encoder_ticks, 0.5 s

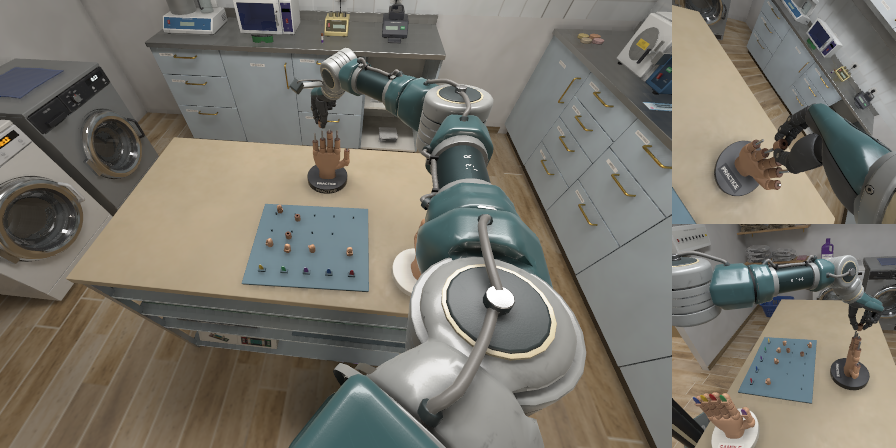R joints 79 63 -84 53 75 -46 21, 648 -577 243, 3 -2 -100, 90 -43 3, 9, tips 15 35 124, 24 59 125, 6 59 125, -10 43 56, -22 42 51. Torso joints 883. Base. Camera 105 -61 716, 41 -44 -80, -73 -68 0
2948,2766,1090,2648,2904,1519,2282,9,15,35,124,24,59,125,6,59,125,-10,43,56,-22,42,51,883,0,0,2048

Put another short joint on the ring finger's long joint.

2916,2767,1089,2652,2897,1555,2298,0,18,48,119,22,51,122,6,53,122,-10,43,56,-21,42,52,883,0,0,2048
